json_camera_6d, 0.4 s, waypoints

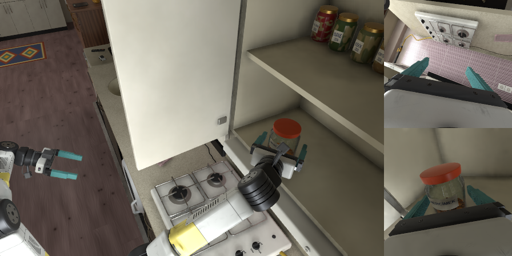R 279 45 852, 48 -38 79, 87 31 -38, 110. L -487 163 1180, 91 25 34, -16 -53 83, 110. Camera 2219, -1 -76 -65
{"right": {"position": [0.279, 0.045, 0.852], "rotation": [0.100, -0.872, -0.478, 0.871, 0.309, -0.382], "gripper": 0.110}, "left": {"position": [-0.487, 0.163, 1.180], "rotation": [-0.386, 0.810, 0.442, -0.161, -0.531, 0.832], "gripper": 0.110}}

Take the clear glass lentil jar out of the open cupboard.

{"right": {"position": [0.279, 0.044, 0.852], "rotation": [0.100, -0.873, -0.478, 0.871, 0.309, -0.382], "gripper": 0.069}, "left": {"position": [-0.487, 0.163, 1.180], "rotation": [-0.386, 0.809, 0.443, -0.160, -0.532, 0.832], "gripper": 0.110}}
